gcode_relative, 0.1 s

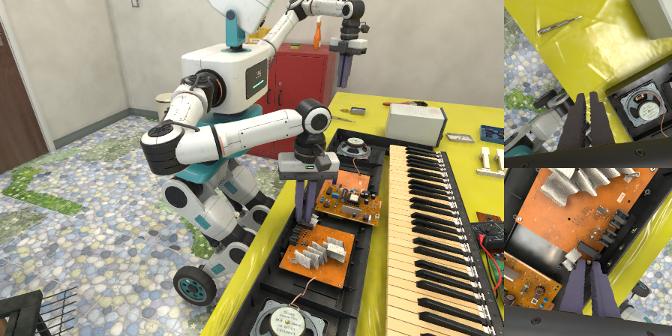R 407 -374 38, 1 0 -100, -93 -37 -1, 10. L 400 270 207, 0 0 -100, 91 -42 0, 8. Base. Camera 506 -974 516, -32 81 -50, 93 36 0

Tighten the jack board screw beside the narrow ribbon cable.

T1 G91 G1 X-1.1 Y-1.6 Z0.0 A0.0 B0.2 C11.1 S10.0
T2 G91 G1 X0.0 Y0.0 Z0.0 A0.0 B0.0 C0.0 S8.8
